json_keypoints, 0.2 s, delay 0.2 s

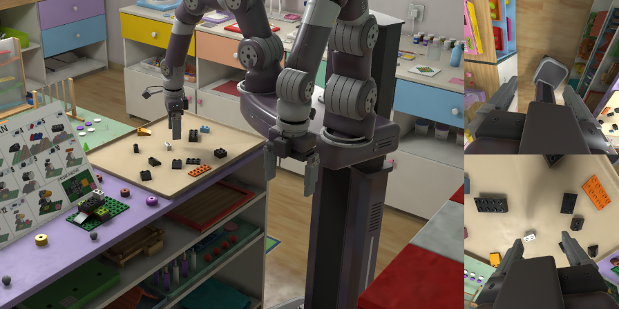R 172 -516 849, 1 1 -100, 33 94 1, 79. L 301 280 1075, 0 0 -100, 30 -95 0, 94. Base. Camera 1082 1265 1777, -48 -75 -45, -85 53 1
{"right": {"points": [170.6, -517.1, 969.2, 155.2, -562.5, 848.5, 187.8, -468.8, 849.8]}, "left": {"points": [301.6, 280.0, 1195.3, 318.4, 225.7, 1075.2, 284.2, 334.5, 1075.4]}, "base": [0.0, 0.0, 0.000]}

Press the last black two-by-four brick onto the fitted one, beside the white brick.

{"right": {"points": [87.0, -570.5, 958.2, 63.0, -612.7, 837.8, 110.7, -525.8, 838.7]}, "left": {"points": [301.2, 279.8, 1195.4, 318.0, 225.6, 1075.3, 283.8, 334.3, 1075.5]}}
